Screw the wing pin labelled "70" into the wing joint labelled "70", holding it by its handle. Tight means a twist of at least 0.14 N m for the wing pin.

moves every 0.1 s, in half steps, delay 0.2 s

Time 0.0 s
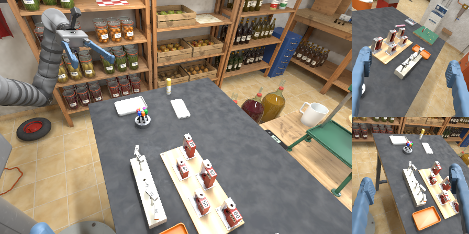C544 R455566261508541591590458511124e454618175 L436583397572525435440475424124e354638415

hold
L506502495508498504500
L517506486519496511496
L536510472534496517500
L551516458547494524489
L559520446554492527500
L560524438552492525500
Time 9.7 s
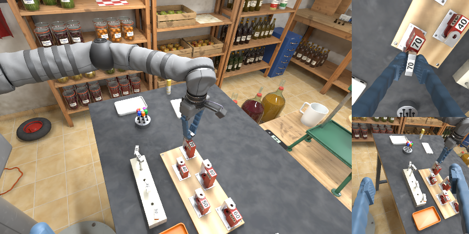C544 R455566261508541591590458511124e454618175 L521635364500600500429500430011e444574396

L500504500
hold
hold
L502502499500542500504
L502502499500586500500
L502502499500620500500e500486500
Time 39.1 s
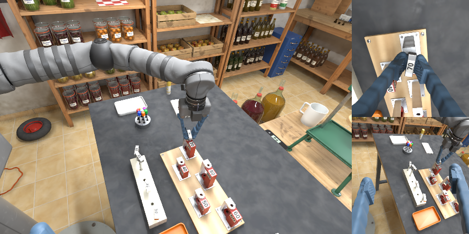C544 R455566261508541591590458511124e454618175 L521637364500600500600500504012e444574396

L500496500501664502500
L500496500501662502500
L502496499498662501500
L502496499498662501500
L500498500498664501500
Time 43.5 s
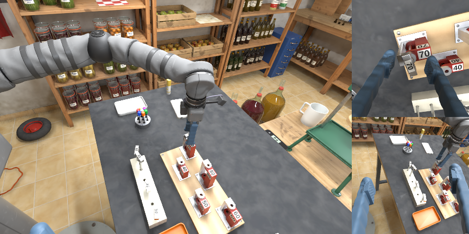C544 R455566261508541591590458511124e454618175 L521637364500600500516500401051e444568396

L500500500502336499500
L500500500502336499500
L500500500500338500500
L500500500500338500500
L500500500500338500500
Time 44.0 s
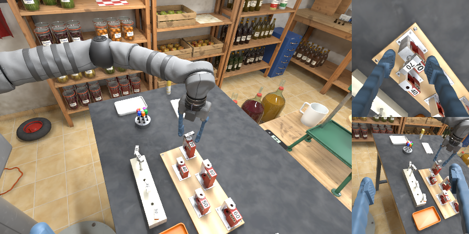C544 R455566261508541591590458511124e454618175 L521637364500600500596500471051e444573396

L500500500502336499500
L500500500502336499500
L500502500500336500500e501534494
L500500500500346500460e501534494
L500502500500388500460
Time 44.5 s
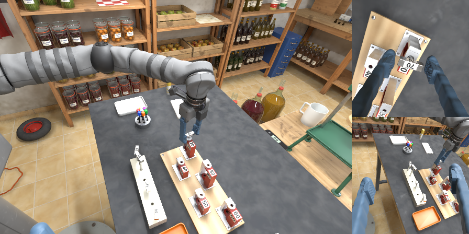C544 R455566261508541591590458511124e454618175 L521637364500600501568500574051e444578396

L500500500500436500460
hold
L500500500500490500468
hold
hold
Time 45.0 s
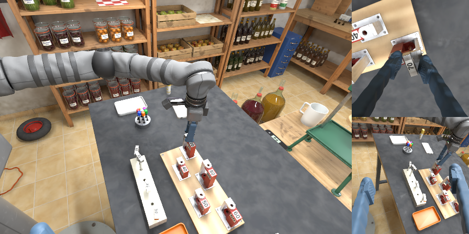C544 R455566261508541591590458511124e454618175 L521637364500600500503500600016e445582395

hold
L500498500500546500500
L500498500500592500500
L500498500500626500500
L500498500500640500500
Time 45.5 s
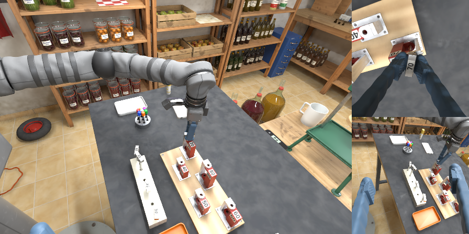C544 R455566261508541591590458511124e454618175 L521637364500600500506500600012e445582395

L500498500500646500500
L500498500500648500500
L500498500500648500500
L500498500500648500500
L500498500500648500500
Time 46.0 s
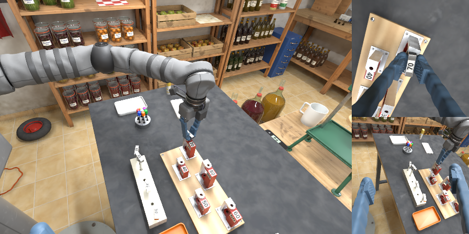C544 R455566261508541591590458511124e454618175 L521637364500600500584500555012e444577396

L500498500500648500500
L500498500501648502500
L500498500501648502500
L502498499501648502500
L502498499500648500500e500486497
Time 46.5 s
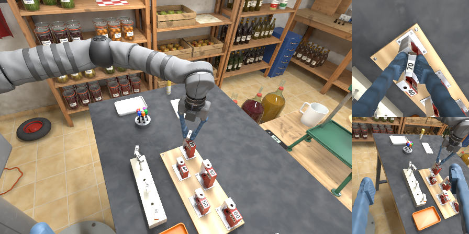C544 R455566261508541591590458511124e454618175 L521637364500600500590500457012e444572396

L502498499498648501500
L500498500498648501500
L500498500498648501500
L500498500500644500500
L502498499500620500500
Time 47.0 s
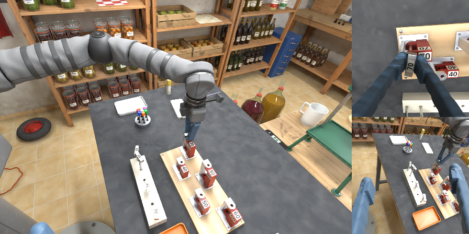C544 R455566261508541591590458511124e454618175 L521637364500600500511500401012e444568396

L502498499500592500500
L502498499500572500500
L500498500500562500500
L500498500500558500500
L500498500500556500500
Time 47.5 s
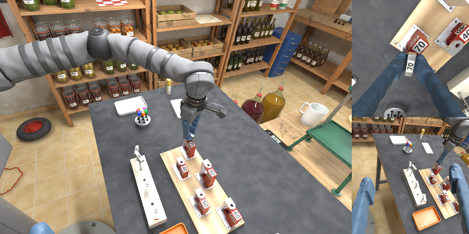C544 R455566261508541591590458511124e454618175 L521637364500600500438500421012e444566396

L500500500500546500504
L500500500500494500500
L500500500500480500490
L500500500500480500492
hold
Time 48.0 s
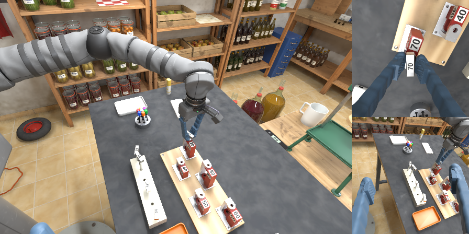C544 R455566261508541591590458511124e454618175 L521637364500600500419500442015e444565396

hold
L500500500500502500523
L500500500500504500500
hold
hold
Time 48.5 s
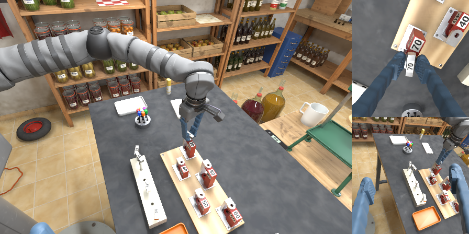C544 R455566261508541591590458511124e454618175 L521637364500600500424500434028e444565396

L500498500
L497482500
L497462500
L490438500501500494500
L484420499500500487500
